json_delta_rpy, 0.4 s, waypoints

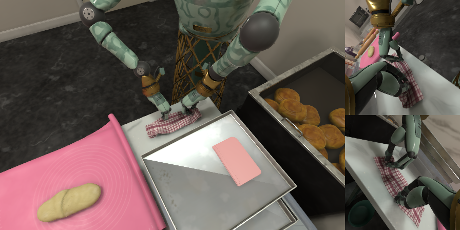R 317 -70 712, 2 2 -100, 58 82 3, 0, tips 12 38 104, 19 39 104, 4 39 104. L 269 20 731, -9 9 -99, -67 73 13, 0, tips 14 -35 102, 18 -48 104, 3 -47 103. Camera 682 93 1355, -50 -18 -85, -32 95 -1

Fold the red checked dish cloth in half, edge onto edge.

{"right": {"position": {"x": -0.2, "y": 0.3, "z": -0.9}, "grip": 0.01, "thumb": {"thumb_x": 2.1, "thumb_y": 13.3, "thumb_z": -5.7}, "index": {"index_x": -3.6, "index_y": -10.9, "index_z": -5.8}, "middle": {"middle_x": 0.0, "middle_y": -4.0, "middle_z": -2.3}}, "left": {"position": {"x": 0.7, "y": -1.7, "z": -15.5}, "rotation": {"roll": -5.3, "pitch": -4.7, "yaw": -0.5}, "thumb": {"thumb_x": 0.5, "thumb_y": -7.3, "thumb_z": -3.0}, "index": {"index_x": -0.9, "index_y": 6.4, "index_z": -2.5}, "middle": {"middle_x": 0.2, "middle_y": 1.1, "middle_z": -0.4}}}
